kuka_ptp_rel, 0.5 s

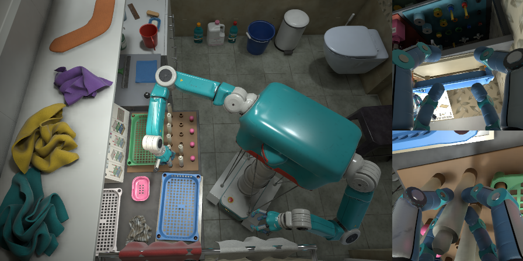R joints 38 89 -54 108 -78 71 -44, 353 -423 101, -10 23 -97, -37 -91 -18, 18, tips 0 -15 122, 15 0 122, 0 16 122, -16 0 123. L joints 20 28 -35 136 -143 87 131, 353 79 125, 37 -53 -76, 46 82 -34, 50, tips 0 32 123, 32 0 123, 0 -32 123, -32 0 123. Torso joints 524. Base. Camera 601 -95 1316, -35 -24 -91, -59 81 1

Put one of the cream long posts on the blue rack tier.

R: PTP_REL {A1 3.09, A2 2.26, A3 2.33, A4 1.46, A5 3.27, A6 3.56, A7 3.69}
R: GRIP(2.5)
R: SET_index({index_x -1.1, index_y 0.0, index_z 0.2})
L: GRIP(50.5)
